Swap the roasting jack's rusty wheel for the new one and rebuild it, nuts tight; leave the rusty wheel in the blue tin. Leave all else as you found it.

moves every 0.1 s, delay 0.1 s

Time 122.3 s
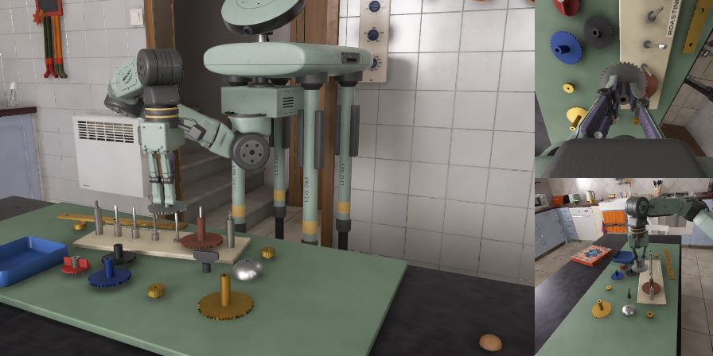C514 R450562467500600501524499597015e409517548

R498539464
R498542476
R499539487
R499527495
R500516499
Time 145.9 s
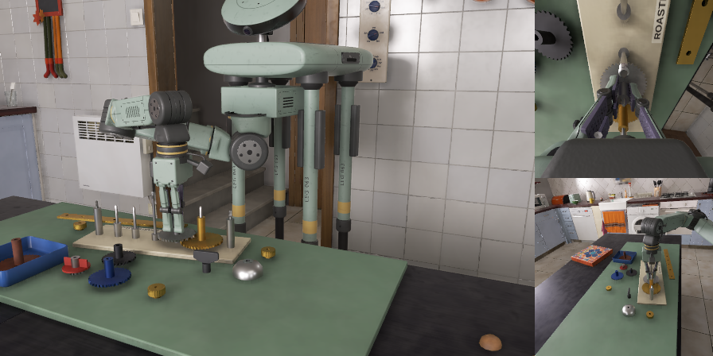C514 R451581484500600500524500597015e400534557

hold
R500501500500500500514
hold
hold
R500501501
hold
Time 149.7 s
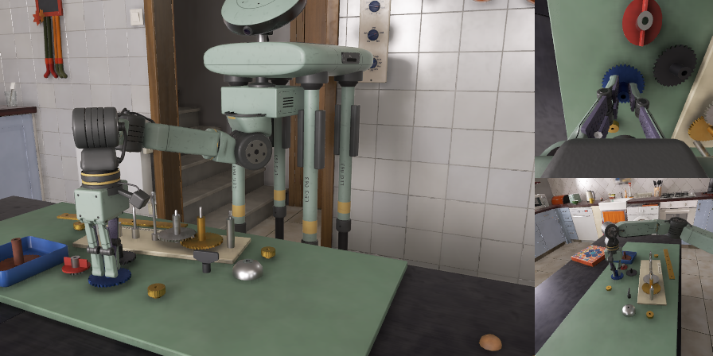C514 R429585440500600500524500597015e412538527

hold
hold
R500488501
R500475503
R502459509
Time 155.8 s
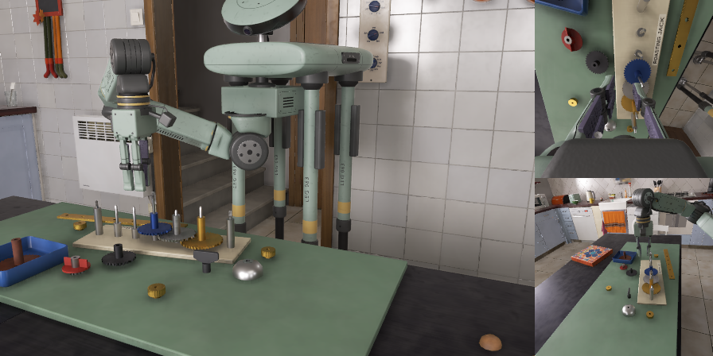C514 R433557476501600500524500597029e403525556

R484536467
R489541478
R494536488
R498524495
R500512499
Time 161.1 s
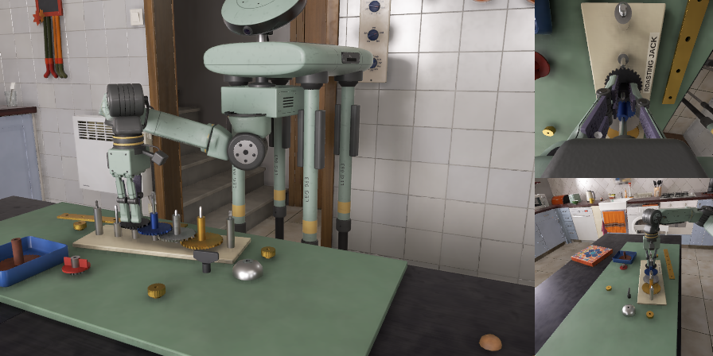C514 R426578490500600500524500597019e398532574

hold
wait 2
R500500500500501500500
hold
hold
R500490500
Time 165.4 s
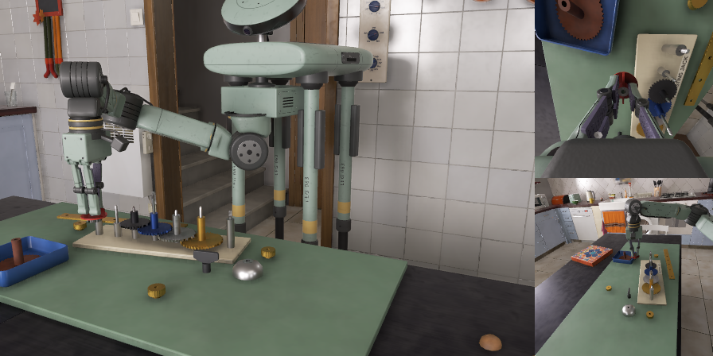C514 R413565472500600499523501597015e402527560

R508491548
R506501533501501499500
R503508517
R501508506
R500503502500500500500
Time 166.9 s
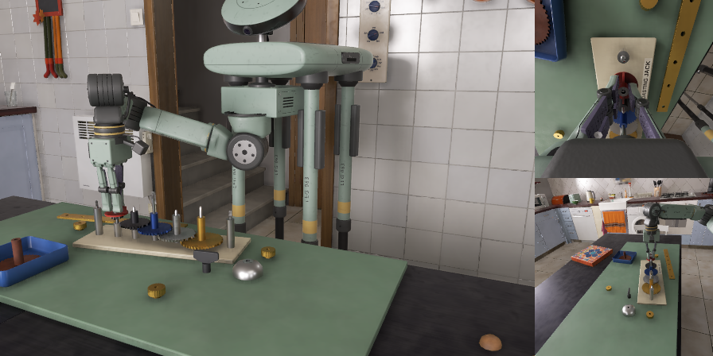C514 R416574492500600500524500597015e398532579

R500503500
hold
hold
R500499500
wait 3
R500501500500500500514
hold
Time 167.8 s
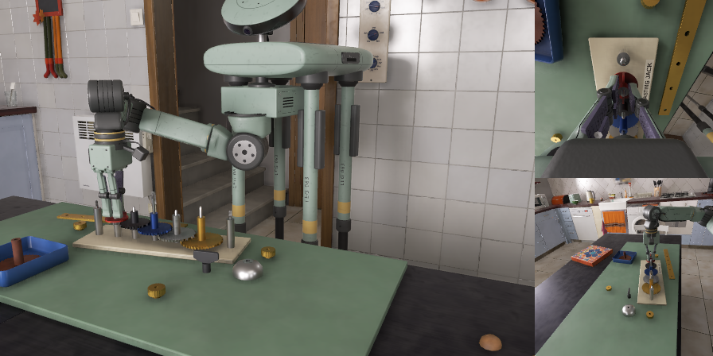C514 R416576492500600500524500597015e398533579

hold
hold
hold
hold
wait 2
R500488500500499500513
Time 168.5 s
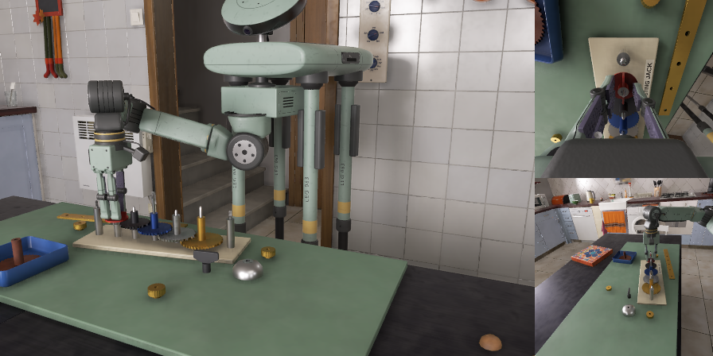C514 R416576492500600500524500597029e398533579

R500475503
R497467513500500500500
R492469526
R489485540
R487504548e510497552
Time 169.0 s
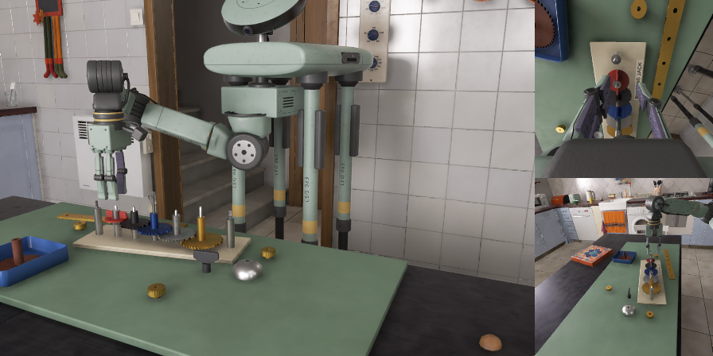C514 R414564498500600500524500597042e400528584

R486517551e513501557
R487523548e512511551
R491535535
R494543519
R498538509501501500500
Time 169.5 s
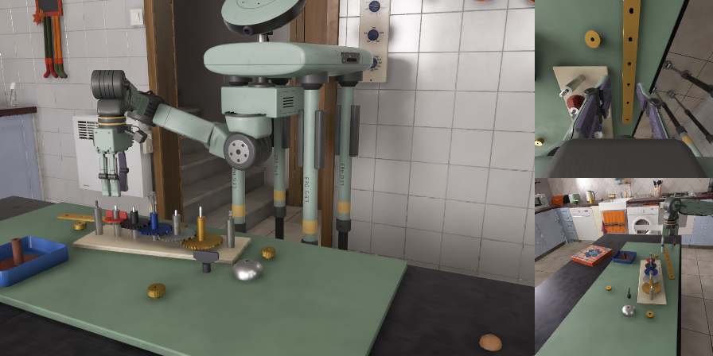C514 R407573521500600499524501597042e404533609

R500524503
R500511501
R500504500
hold
hold
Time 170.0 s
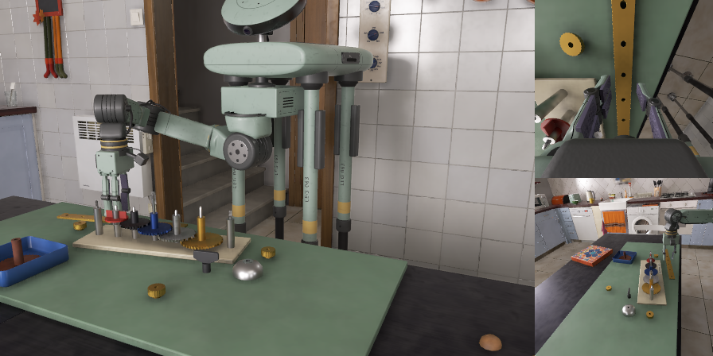C514 R407585524500600500525500597042e404539613

R500506500
R500512500
R500513500
R500509500500500500460
R500505500500500500460
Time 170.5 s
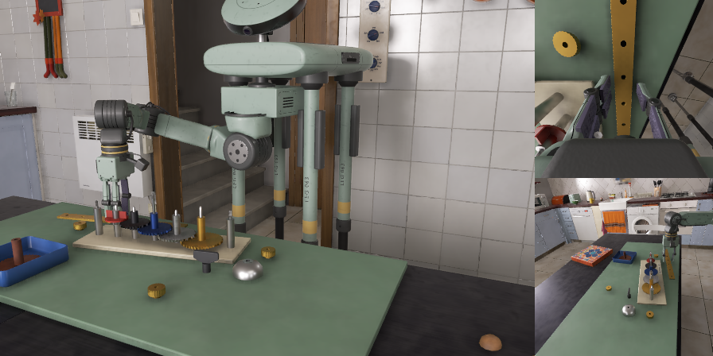C514 R407589523500600500525500597042e404541613

R500503500500500500460
hold
hold
R501488499
R502473497
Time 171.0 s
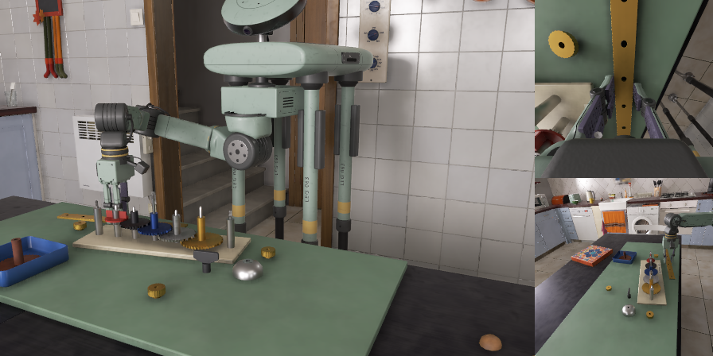C514 R407590523500600500525500597030e403541613

R507458492
R513450486
R521451477
R527458470
R532468465
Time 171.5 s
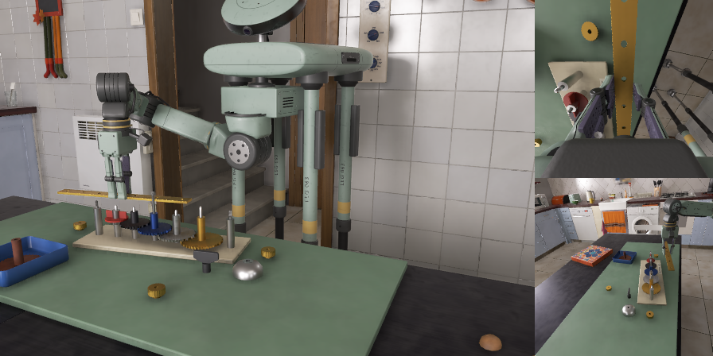C514 R412570518500600500525500597029e403530605

R535474462
R537480460e503475456
R537483459499499500500e505477454
R537488458e502490449
R535494461e499501449
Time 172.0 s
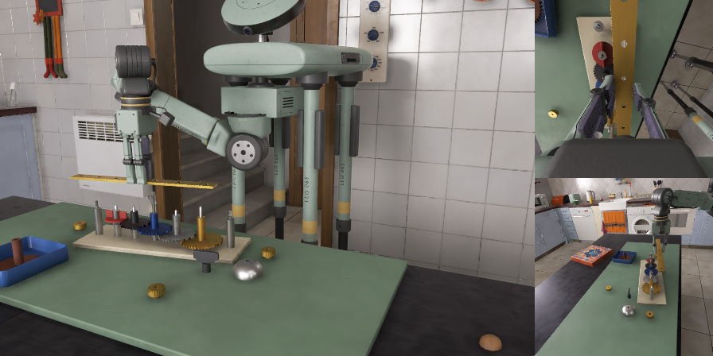C514 R431557498500600500524500597029e405516582

R526504472e499505463
R514509485
R505507495
hold
R500499500
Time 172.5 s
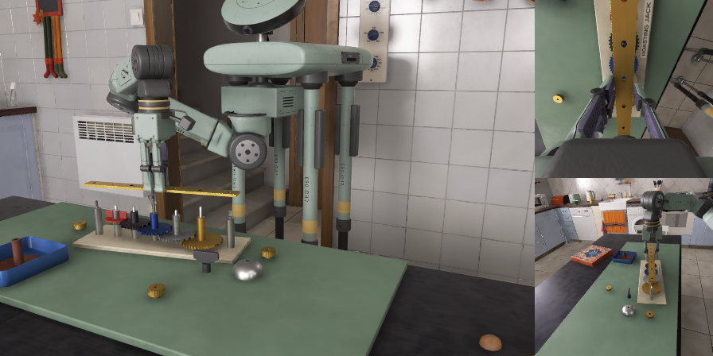C514 R442559486500600500524500597029e405517565

hold
hold
R500502501
R500505501
R499510500
R499514500
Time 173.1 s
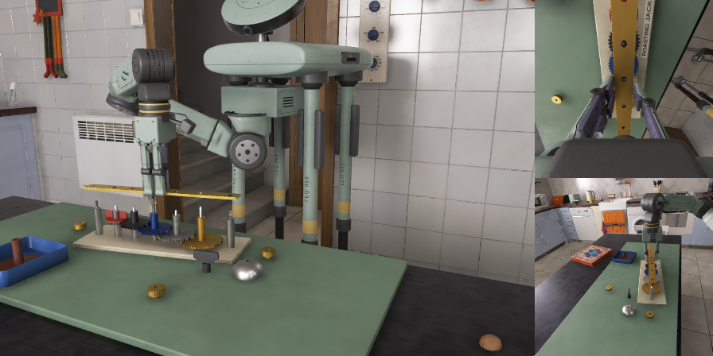C514 R442561486500600500524500597029e404518566

R500514500
R501511500
R500509500
R500508501
R500508501
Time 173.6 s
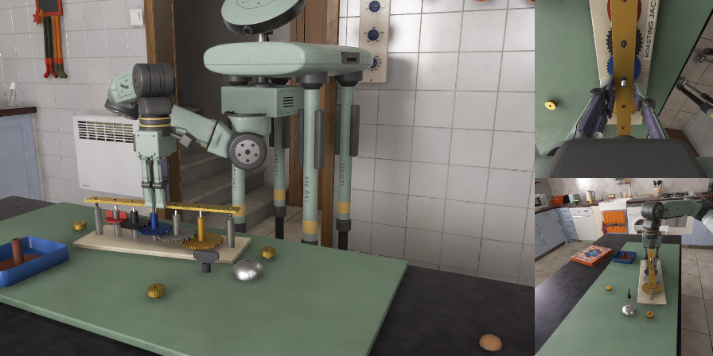C514 R442568486500600500524500597029e403521566

R500507500
R500506500
R500505500
R500503500
hold
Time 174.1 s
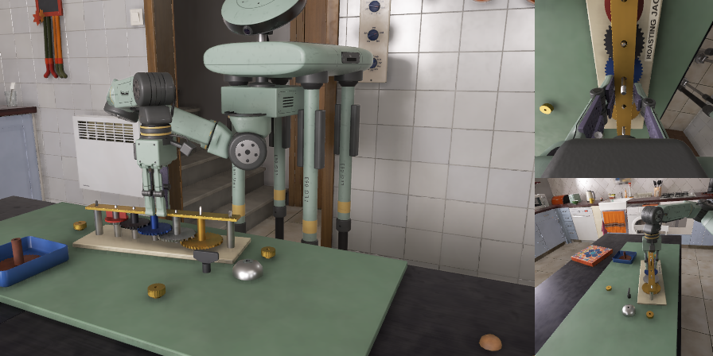C514 R442572486500600500524500597029e402523566

hold
R500499500
hold
hold
hold
R500501500500501500512
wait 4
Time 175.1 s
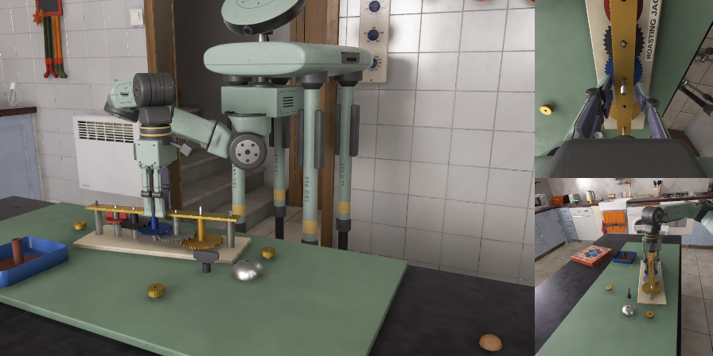C514 R442572486500600500525500597041e402523566

hold
hold
R499490501
R496478502500499500500
R487468506500498500500
R476465510500497500500
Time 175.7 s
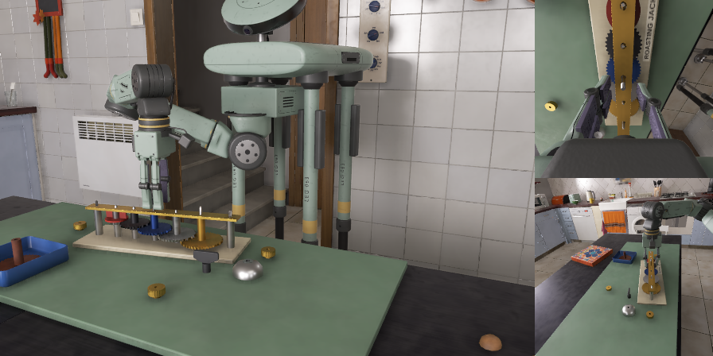C514 R441566486500600500524500597042e403521566

R464475516500497500500
R456489520500497500500
R452500522
R453504521501498500500
R452505522501497500500
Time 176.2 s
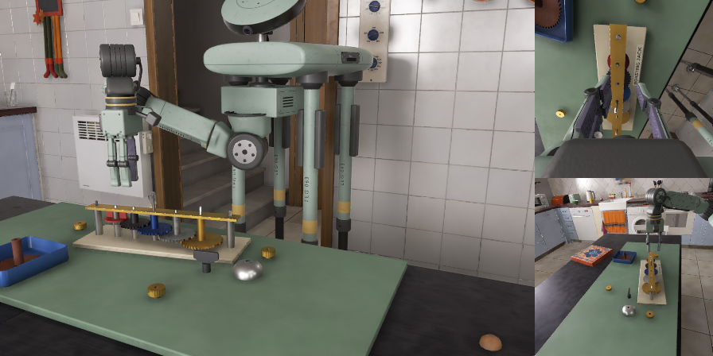C514 R420558495500600499519501598042e401523578

R452505521500497500500e502502526
R452507522500497501500e505496527
R454510521e503501522
R461522517500498501500e499512517
R467535514500497500500e496521515
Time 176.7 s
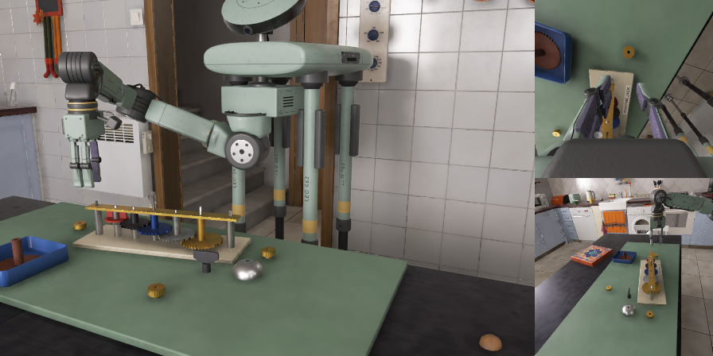C514 R395562506500600500515500599042e401526592

R479542509
R488544505500498501500
R495535502
R499522501
R500510500
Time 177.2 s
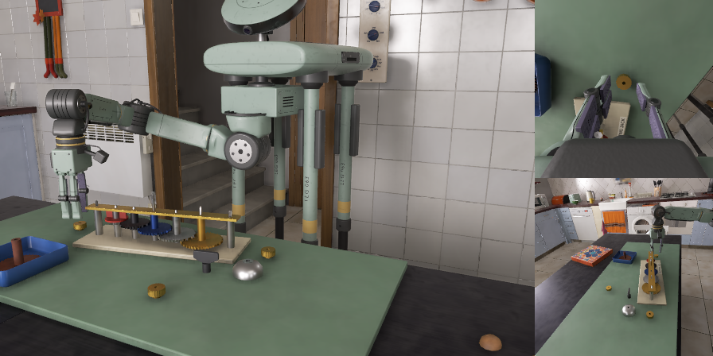C514 R387582510500600500511500599042e399537597

hold
hold
hold
R501506500
R501512500
R500513501
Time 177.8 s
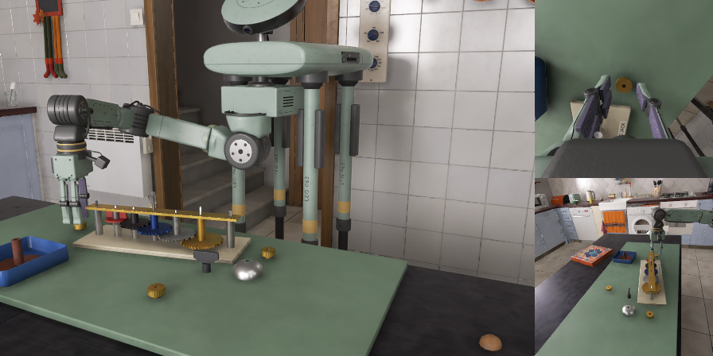C514 R387585510500600500511500599042e399539598

R500509500500500500460
R500505500
R500503500
hold
hold
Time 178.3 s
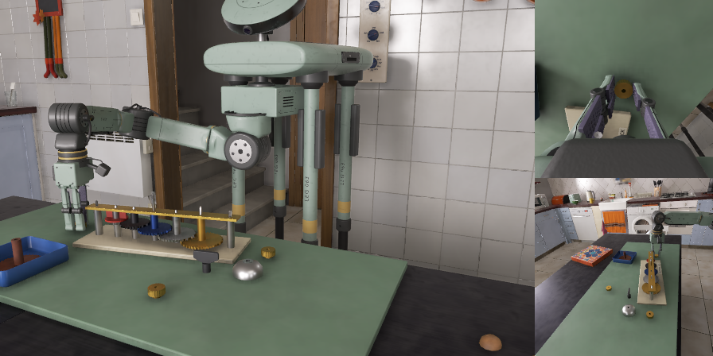C514 R387589510500600500511500599028e399541598

hold
hold
R501488500500489500500
R502473499500477500500e503482496
R505458495500466500500e505470492
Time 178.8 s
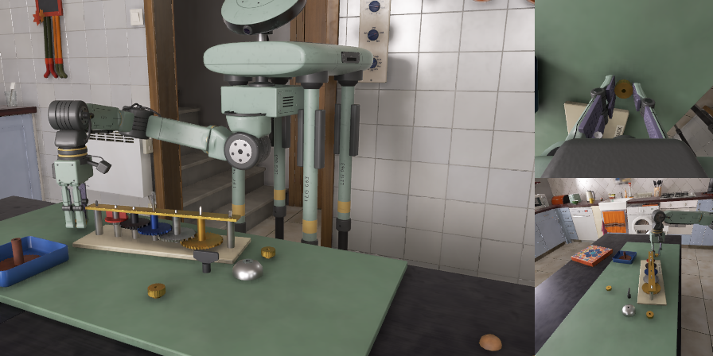C514 R387586510500600500500500600028e399541598

R510450491500460500500e504473486
R518449484500456500500e501480478
R524455479501457500500
R528458475501461500500
R528465476500470500500
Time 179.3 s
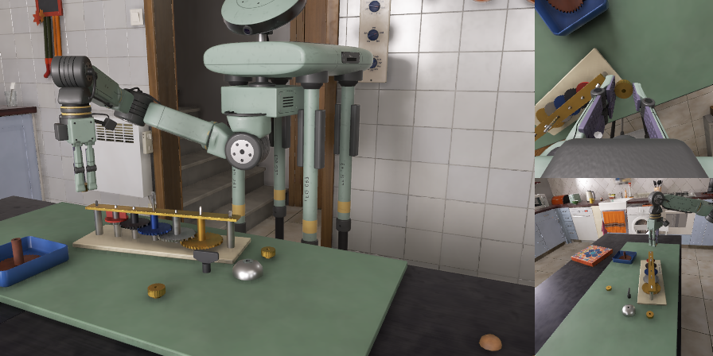C514 R396561502500600500433500574028e400529590

R522479481500483500500
R514493487
R506500493
hold
hold
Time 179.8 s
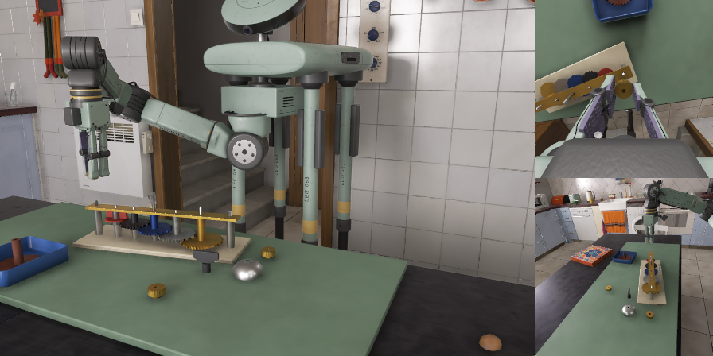C514 R404554495500600501419500558028e401524579

R500510500
R500520500
R500528500
R500528500e498507508
R500521500e502497509
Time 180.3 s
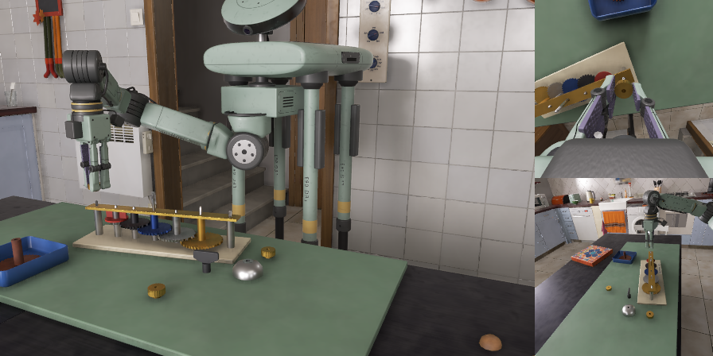C514 R404562495500600500419500559028e399528580

R500512500e503493507
R500508500e501498504
R500508501e499502503
R500506500
hold
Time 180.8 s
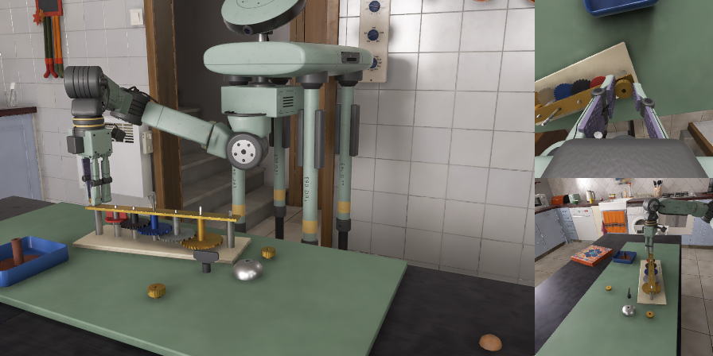C514 R404569495500600500419500559028e400527583

R500501500500500500500
hold
R500501500500504500506
R500501500500523500500
R500501500500543500500
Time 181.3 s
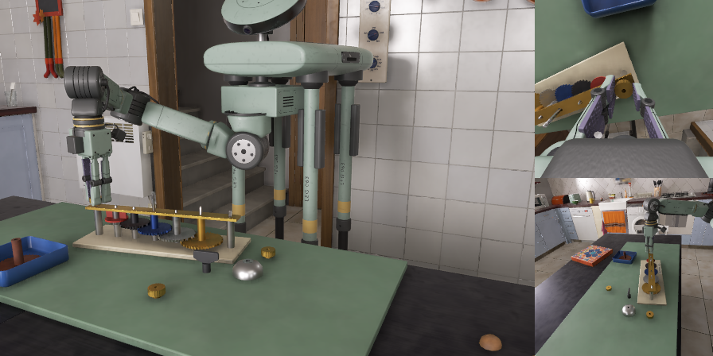C514 R404569495500600500422500563028e400527583

R500500500500554500500
R500500500500555500500
R500501500500556500500e504492501
R500501500500556500500e501499501
R499501500500556500500e499502500
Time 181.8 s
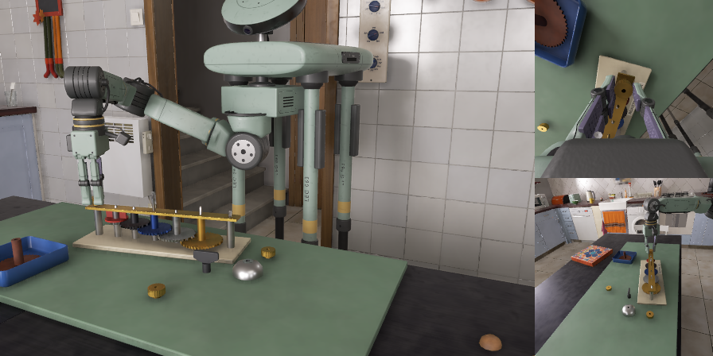C514 R404569495500600500508500600028e403521585

R500501500500556500500e500499500
R499501500500556500500e499502500
R499501500500556500500e500500500
R499501500500556500500e499503500
R499501500500555500500e500500500
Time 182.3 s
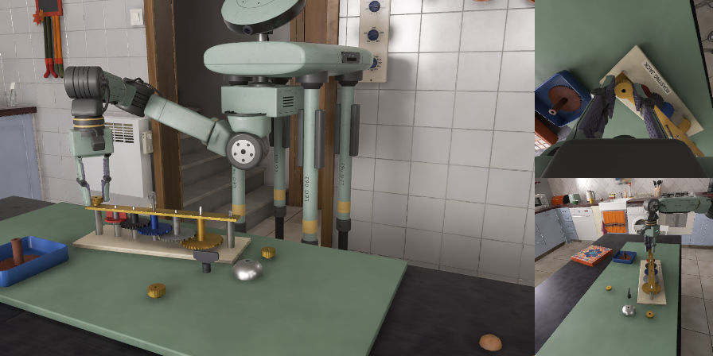C514 R404569495500600500590500544028e403521585

R499501500500555500500e499502500
R499501500500557500500
R499501500500556500500e500501500
R499501500500556500500e500500500
R499501500500557500500e498504499
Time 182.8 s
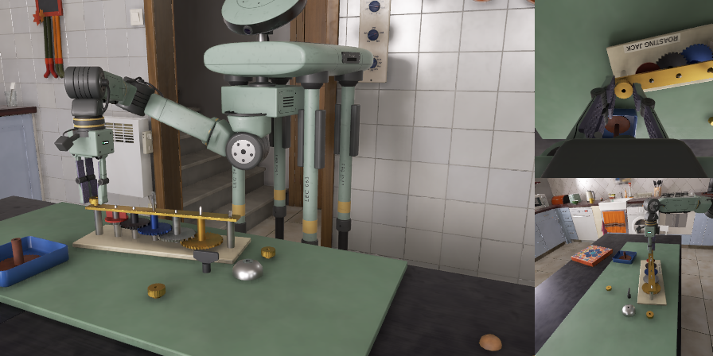C514 R404569495500600500585500448028e403520585

R499501500500556500500e500500501
R499501500500556500500e499503500
R500501501500556500500e501499501
R500501501500557500500e499503500
R500501501500556500500e500500500
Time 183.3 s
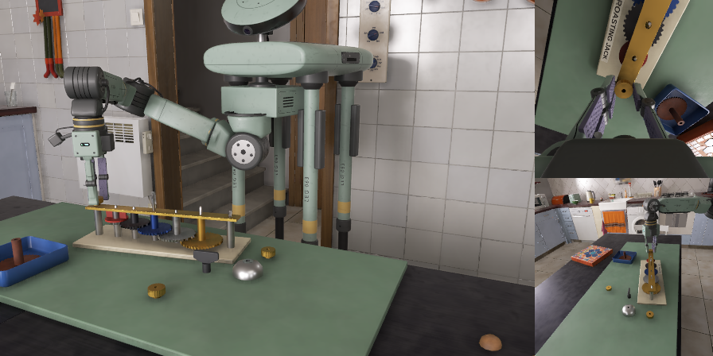C514 R404569495500600500499500400028e403521584

R500501500500555500500e498503500
R500501500500556500500e500499501
R500501500500557500500
R500501500500552500500
R500501500500533500500
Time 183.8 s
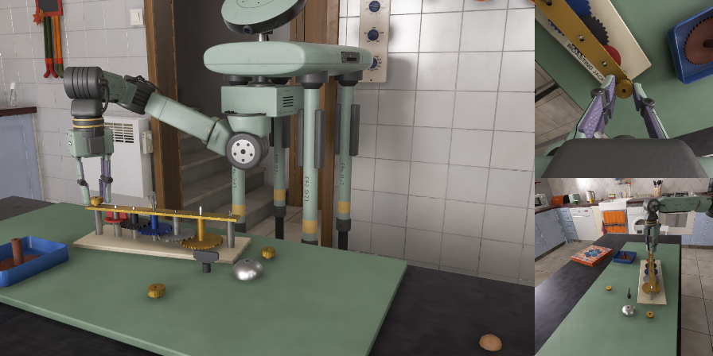C514 R404569495500600500415500448028e403519585

R500501500500512500500
hold
hold
R500500500500500500500
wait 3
R500500500500476500510
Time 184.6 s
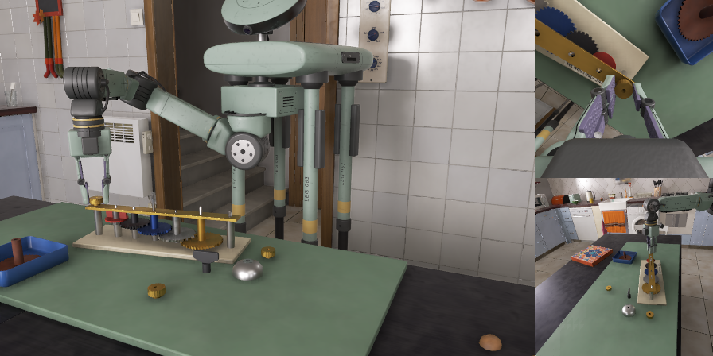C514 R404569495500600500406500466028e405516585

R500500500500453500509
R500500500500444500500
R500500500500443500500
R500501500500442500500
R500501500500442500500e491523495
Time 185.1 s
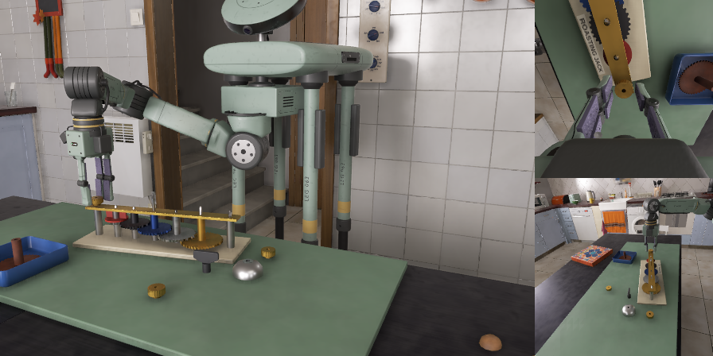C514 R404569495500600500464500407037e402523584

R500500500500444500500
R500500500500443500500e498505498
R500500500500443500500
R501500501500443500500e501498501
R500501500500442500500e501498501
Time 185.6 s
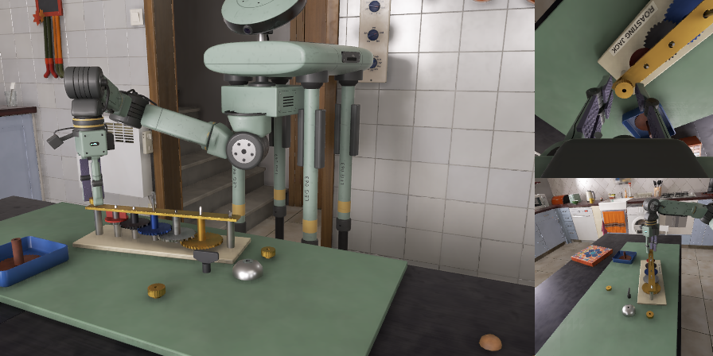C514 R404569495500600500562500421037e399530583

R500500500500442501500e500500500
R500499500500443500500e500499500
R500500500500443500500
R500500501500442500500e501498502
R500501500500443500500e501498501
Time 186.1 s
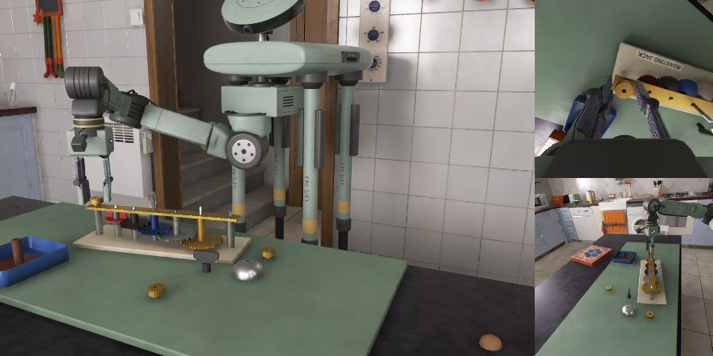C514 R404569495500600500599500514037e399530583

R500499500500442500500e501497501
R500500500500443500500e500500500
R500500500500443500500e499502499
R500500500500443500500e500500500
R500500500500444500500
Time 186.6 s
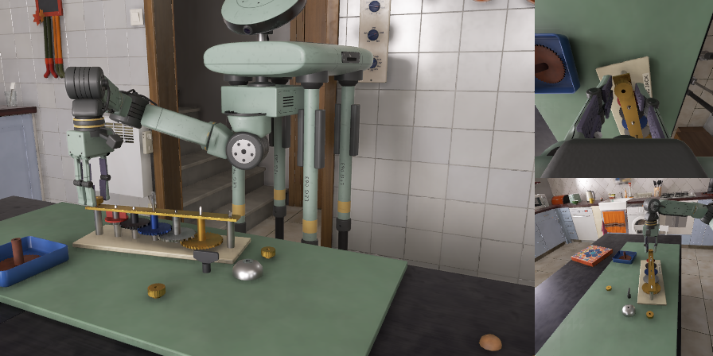C514 R404569495500600500536500593037e399530583

R499500500500443500500e501498500
R499500500500442500500e501497500
R500500501500443500500e501497500
R500500500500442500500e500500499
R500500500500444500500
